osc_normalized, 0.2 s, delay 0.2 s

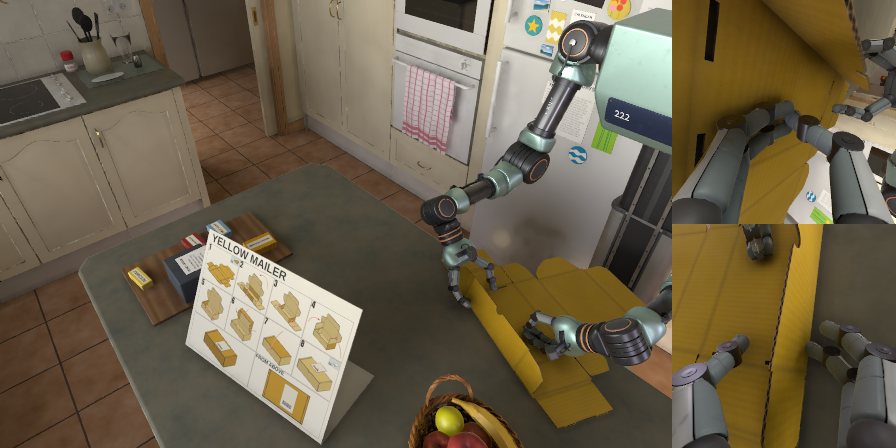R 488 -101 30, -3 68 -74, 98 -11 -14, 65, tips 0 -45 146, 12 44 146, -12 29 146. L 472 48 18, 0 -76 -65, 0 -65 76, 0, tips 0 10 144, 12 2 143, -12 2 143. Base. Camera 1219 407 942, -41 -66 -63, -83 56 -4

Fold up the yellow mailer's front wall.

[0.000, 0.000, 0.000, 0.000, 0.000, 0.000, -0.06, 0.000, 0.000, 0.000, 0.000, 0.000, 0.000, 0.000, 0.034, 0.003, 0.000, 0.000, 0.000, 0.000, 0.000, 0.000, 1.00, 0.000, 0.000, 0.000, 0.000, 0.000, 0.000, 0.000, 0.000, 0.000, 0.000, 0.000, 0.000]
